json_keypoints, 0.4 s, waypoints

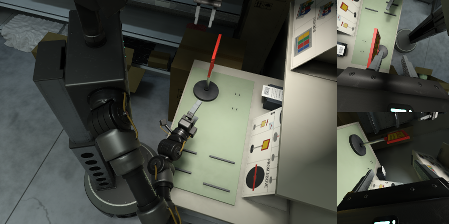R 397 -119 1099, 67 75 0, 0 0 100, 110. L 474 197 1290, -21 -42 -88, -89 45 0, 50. Base. Camera 159 -679 1996, 11 54 -84, 99 -16 3
{"right": {"points": [317.4, -208.3, 1099.1, 397.3, -118.8, 1034.0, 397.5, -118.9, 1164.0]}, "left": {"points": [499.6, 247.6, 1396.2, 443.0, 213.0, 1290.2, 505.6, 181.5, 1290.2]}, "base": [0.0, 0.0, 0.000]}

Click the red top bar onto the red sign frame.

{"done": true}
